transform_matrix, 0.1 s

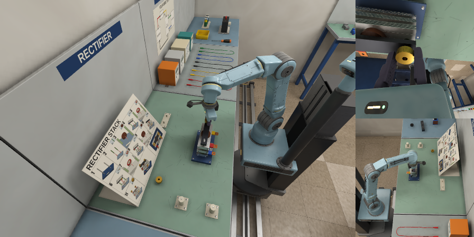R 434 227 1031, 0 0 -100, 33 -94 0, 33. Base. Camera 412 861 1684, 19 -66 -73, -97 -24 -3
matrix: 0.944 0.330 -0.001 0.434 0.330 -0.944 -0.001 0.227 -0.002 0.001 -1.000 1.031; gripper: 0.033
base: 0.000 0.000 0.000

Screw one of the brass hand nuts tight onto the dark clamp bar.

matrix: 0.824 0.567 -0.001 0.439 0.567 -0.824 -0.001 0.227 -0.001 0.000 -1.000 1.032; gripper: 0.044
